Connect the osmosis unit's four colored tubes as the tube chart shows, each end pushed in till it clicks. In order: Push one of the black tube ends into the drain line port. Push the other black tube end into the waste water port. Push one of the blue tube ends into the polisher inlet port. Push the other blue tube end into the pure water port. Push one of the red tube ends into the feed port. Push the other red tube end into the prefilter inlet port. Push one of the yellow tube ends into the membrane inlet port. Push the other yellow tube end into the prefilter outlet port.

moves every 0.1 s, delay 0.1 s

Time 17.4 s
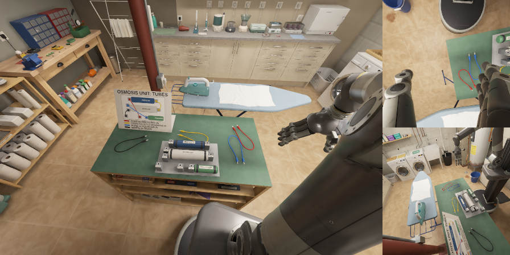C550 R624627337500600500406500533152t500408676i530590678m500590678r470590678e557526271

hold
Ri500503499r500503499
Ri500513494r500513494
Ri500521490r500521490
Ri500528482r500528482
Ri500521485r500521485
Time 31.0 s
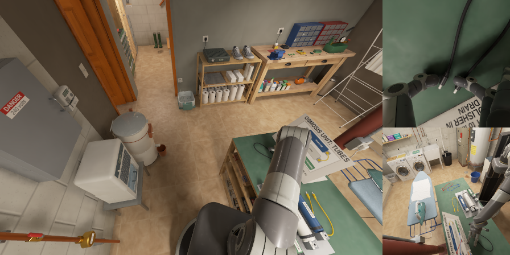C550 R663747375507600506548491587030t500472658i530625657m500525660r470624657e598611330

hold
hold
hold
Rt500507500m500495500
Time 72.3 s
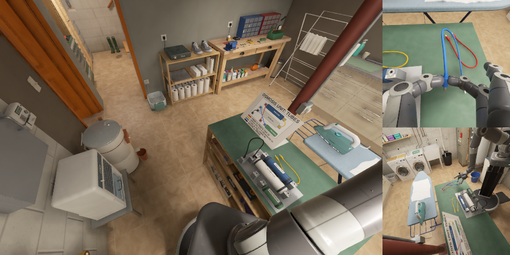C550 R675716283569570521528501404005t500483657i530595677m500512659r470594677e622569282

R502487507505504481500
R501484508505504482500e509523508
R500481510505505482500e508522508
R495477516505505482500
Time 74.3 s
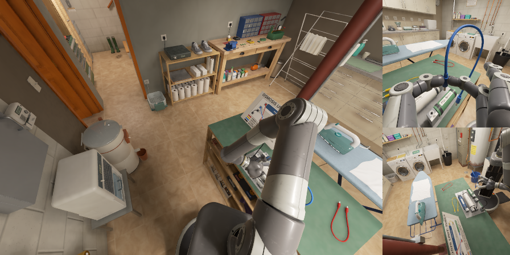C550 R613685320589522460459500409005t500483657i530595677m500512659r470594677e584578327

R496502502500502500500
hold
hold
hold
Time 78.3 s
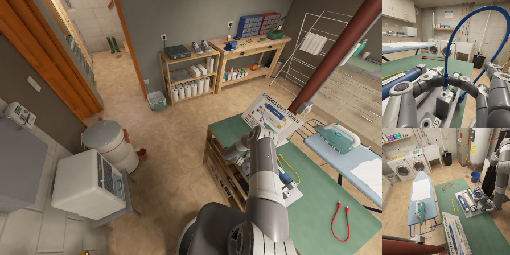C550 R619720330577505436436497423005t500484657i530595677m500512659r470594677e577625340

R500504500
R499508500
R499508500
R500505501
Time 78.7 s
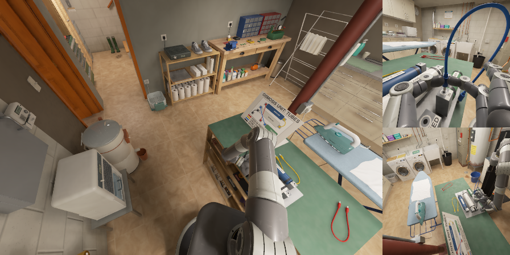C550 R619722330576505436436497423005t500484657i530595677m500512659r470594677e576627340

R501504500
R500504500
R500504500
R500504500e504505498
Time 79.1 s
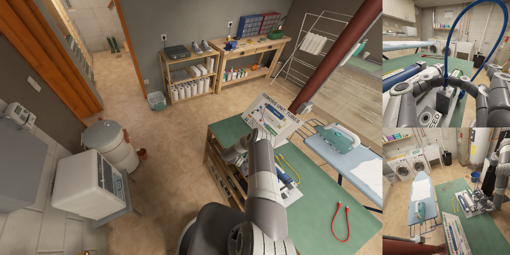C550 R619724330576505436436497423005t500484657i530595677m500512659r470594677e576629340

Re504503498
hold
hold
hold
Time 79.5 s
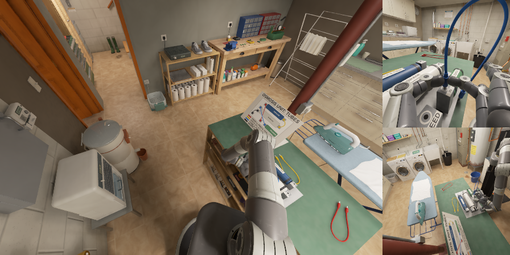C550 R619726330577505436436497423005t500484657i530595677m500512659r470594677e577631340

hold
hold
hold
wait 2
R500504500
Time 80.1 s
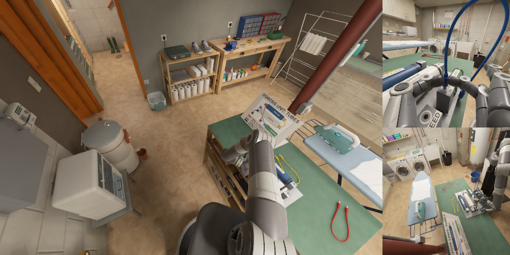C550 R619726330577505436436497423005t500484657i530595677m500512659r470594677e577631340

R500506500
R499508499
R500508500
R500508500
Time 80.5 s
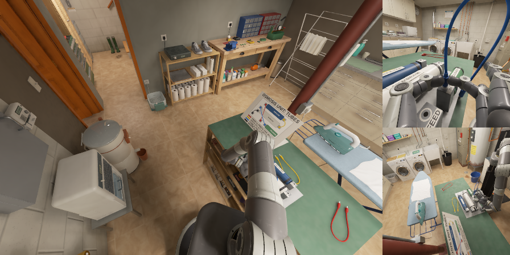C550 R619727330577505436436497423005t500484657i530595677m500512659r470594677e577632340

R499509499
hold
hold
hold
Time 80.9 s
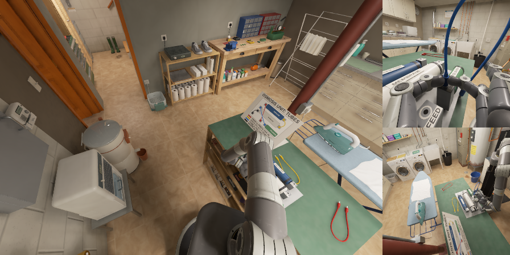C549 R620729331577505436436497423004t500484657i530595677m500512660r470594677e576634340

R499503499r500501499
R498501500t500510494i500508496m500482489r500508496
R494500503t500499498i500520488m500498496r500520489
R489499507500499500500t500492500i500521487m500509500r500523486
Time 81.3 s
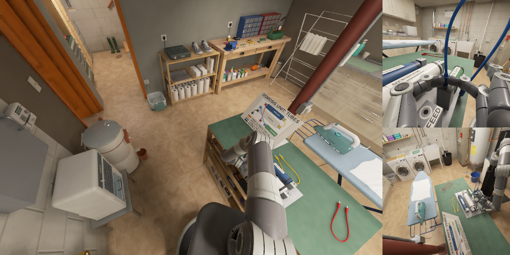C550 R619728331577505436436497423005t500484658i530598675m500512660r470598675e576633340

R483498508500496501500t500491500i500516490m500511500r500521486e491496503
R481496505501492502500i500514490m500512502r500513490
R484496499502489502500t500496501i500510492m500506501r500508493
R487497494502487503500m500502500
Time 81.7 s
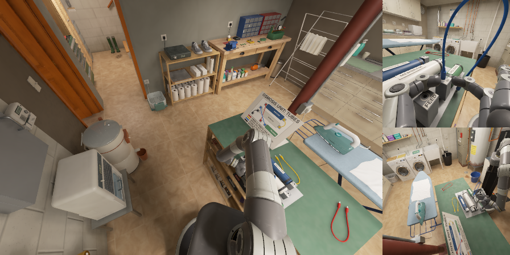C550 R612727333582508443443497418023t500476658i530620661m500522660r470622659e573631341

R489499490501486504500e501486501
R491500488501485504500r500503497e503489500
R493502486501484505500r500503497e502489500
R494504485501483505500r500503497e501492500
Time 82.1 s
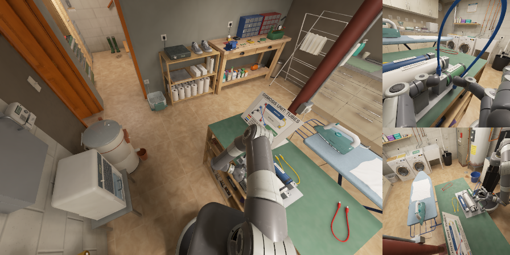C550 R608727329592514463463496407025t500475658i530625657m500523660r470620661e572624342

R496506485501483505500e503499499
R497508486500483505500r500503497
R499510485499484505500r500503497
R500510484499484505500r500503497e503508499
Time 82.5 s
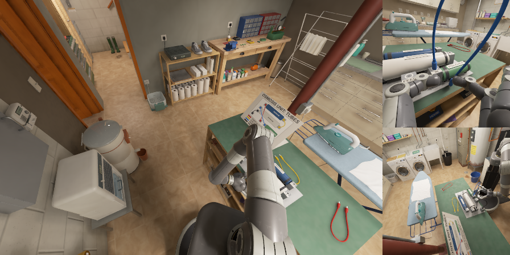C550 R606731323597521489489495401025t500475658i530625657m500523660r470618663e572624342

R500510485499484505500r500503497
R501510486499485505500
R501510487499487504500
R502509488499489504500e501512498
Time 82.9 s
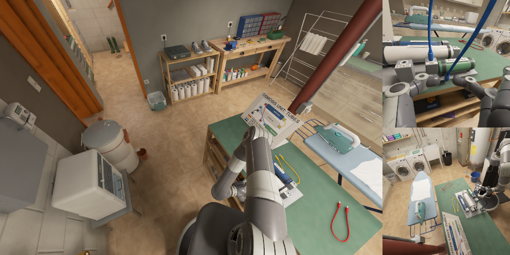C550 R607735317595528511513494401025t500475658i530625657m500523660r470616665e572627342

R502508490499490503500r500506495e504511498
R503506493499492502500e500509499
R501504496e499505500
R500501499r500505496
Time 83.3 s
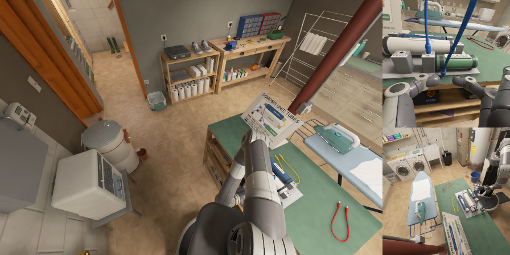C550 R607738314592532523527493404025t500475658i530625657m500523660r470618663e572632341

R500500500500500500500r500505496
Rr500505496
R501500500r500505496
R505503503500500498500
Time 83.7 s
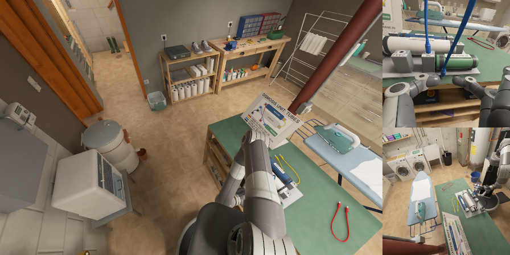C550 R607738314592532524527493404025t500475658i530625657m500523660r470622660e572632341

R510505507501499496500
R513505507501499497500
R514504505501500498500r500502498e510505496
R512504503
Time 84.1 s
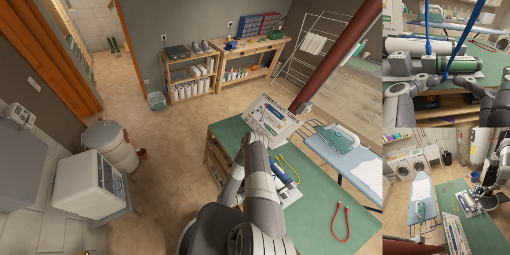C550 R612740316593528525528493404025t500475658i530625657m500523660r470623659e572635341

R509503502
R504501502
Rr500503497
R501500500
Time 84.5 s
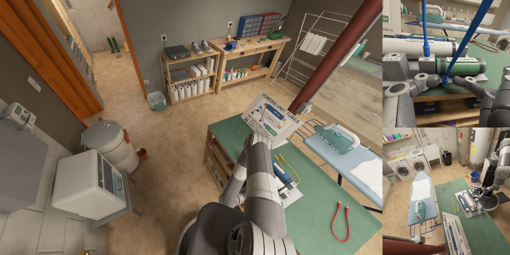C550 R615741317593527525527493404025t500475658i530625657m500523660r470623659e575636340

hold
Rt500504500m500496500r500502498
Rt500505500m500495500
hold
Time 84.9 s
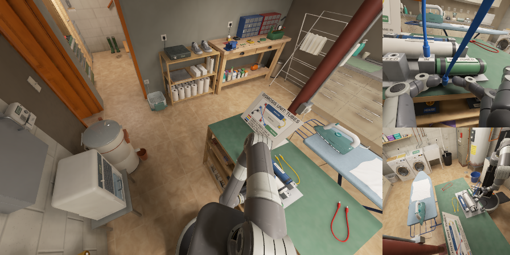C550 R615741317593527525527493404022t500476658i530625657m500522660r470622659e576635340

Rt500504500m500495500
Rt500503500m500495500
Rt500503499m500495500
Rt500504499m500495500
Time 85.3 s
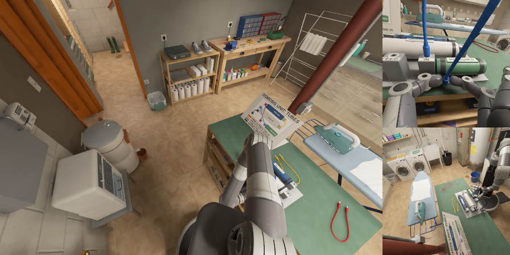C550 R615741317593527525527493404012t500480658i530625657m500516660r470622660e576635340

Rt500502498i500499501m500496498
Rt500507495i500494505m500487492r500499500
Rt500513491i500493506m500478485r500496503
Rt500514491i500493506m500477484r500493506
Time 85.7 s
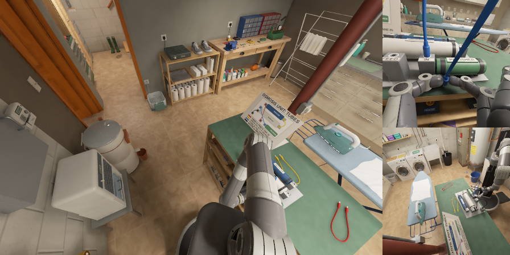C550 R615741317593527525527493404008t500482657i530622659m500514659r470619662e576635340

Rt500515492i500492506m500477486r500494505
Ri500492506r500495503
Ri500492506r500496503
Ri500492505m500477486r500497502
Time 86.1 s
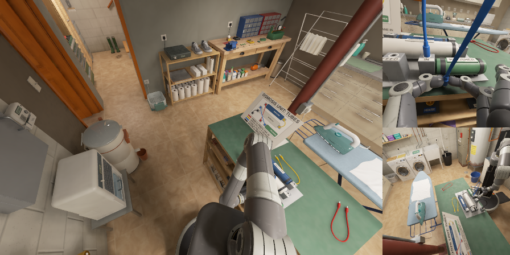C550 R615741317593527525527493404007t500483657i530613666m500513659r470610669e576635340

R500500500i500492505
R500499500
R498491499500499500500i500493504r500499501
R498482499500498500500i500494503r500498501
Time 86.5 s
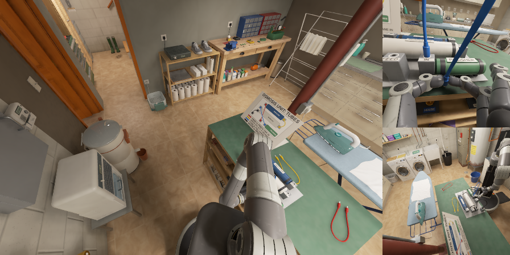C550 R615741317593527525527493404007t500483657i530605672m500513659r470609670e575635340

R500474498500496501500e500477503
R503471496499494501500i500496502r500499500e505476501
R512474491497493502500i500496502
R521480487496492504500
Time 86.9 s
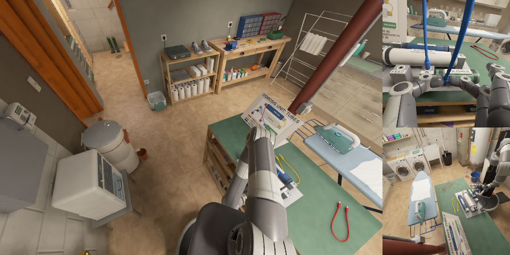C550 R616730316590530531535492407007t500483657i530599675m500513659r470602674e576626341

R531487483494492506500
R538494482491493508500e546473478
R539497487491492508500e541469478
R537498493491490509500e521468485
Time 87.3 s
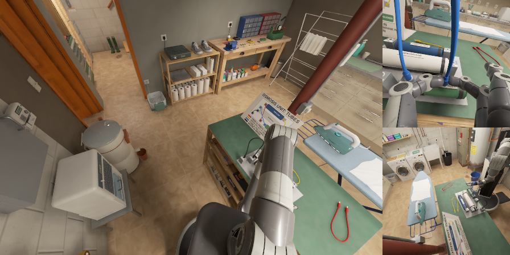C550 R630725309583542537546486412007t500483657i530596676m500513659r470601674e590615335

R532497503491488509500
R528495511492486508500
R524495517493484507500
R520494521494483507500e493476498
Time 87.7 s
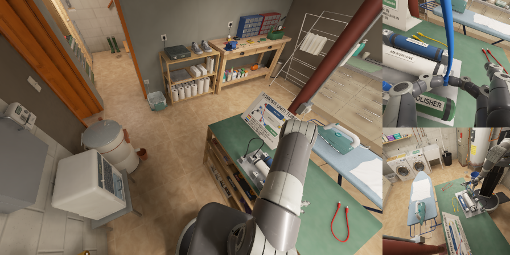C550 R644724311569556546564483425007t500483657i530596676m500513659r470601674e597602329

R516493524494483506500
R514493526494483505500
R512494527496483504500e492488501
R510494527497482504500e494492501
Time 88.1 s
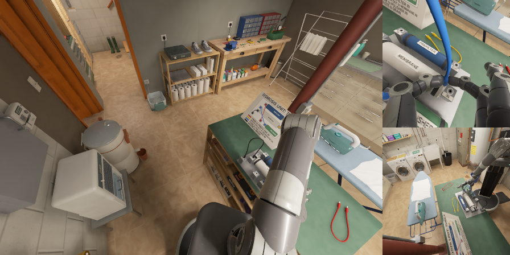C550 R650722321553564556581483443007t500483657i530596676m500513659r470601674e594593328

R507494528497482503500e496494500
R504494529498482502500e499496499
R502495529500482503500e502499499
R500495528501482503500e503502499
